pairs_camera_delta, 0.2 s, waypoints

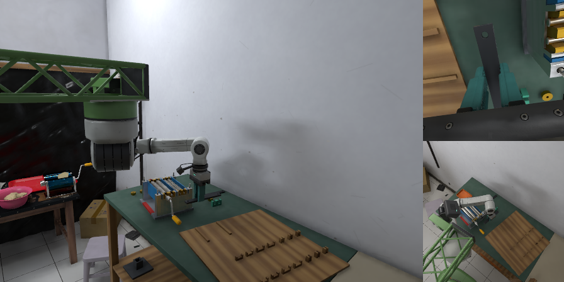R -53 245 1112, -3 98 21, -54 -19 82, 21. Base. Camera 569, 4 -98 -21

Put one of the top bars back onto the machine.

position x=-34 y=-39 z=-6 rotation rx=-0.1 ry=+0.0 rz=+0.1 grip=-21 | base forward=+0 left=+0 turn_left=+0.0
